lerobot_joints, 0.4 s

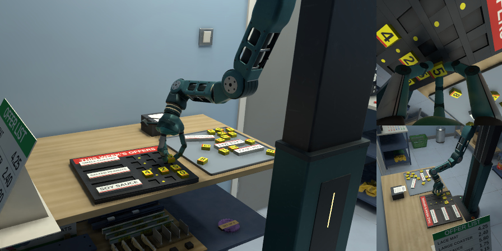R joints -12 14 68 38 -93 73, 409 138 833, 0 0 -100, 45 -89 0, 27, tips 0 -23 152, 17 10 151, -20 11 152. Torso joints 827. Base. Camera -674 781 1377, 79 -52 -32, -54 -84 5
{"j1.pos": -11.7, "j2.pos": 13.7, "j3.pos": 67.8, "j4.pos": 38.3, "j5.pos": -93.0, "j6.pos": 73.1, "grip.pos": 18, "thumb_x.pos": 0.0, "thumb_y.pos": -23.2, "thumb_z.pos": 151.8, "index_x.pos": 17.3, "index_y.pos": 10.0, "index_z.pos": 151.0, "middle_x.pos": -19.6, "middle_y.pos": 11.3, "middle_z.pos": 151.6, "t1.pos": 826.6, "forward.pos": 0.0, "left.pos": 0.0, "turn_left.pos": 0.0}

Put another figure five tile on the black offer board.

{"j1.pos": -11.8, "j2.pos": 14.3, "j3.pos": 65.1, "j4.pos": 38.2, "j5.pos": -91.2, "j6.pos": 71.9, "grip.pos": 8, "thumb_x.pos": 0.0, "thumb_y.pos": -13.7, "thumb_z.pos": 148.0, "index_x.pos": 16.1, "index_y.pos": 7.6, "index_z.pos": 150.3, "middle_x.pos": -12.8, "middle_y.pos": 2.2, "middle_z.pos": 147.4, "t1.pos": 826.7, "forward.pos": 0.0, "left.pos": 0.0, "turn_left.pos": 0.0}
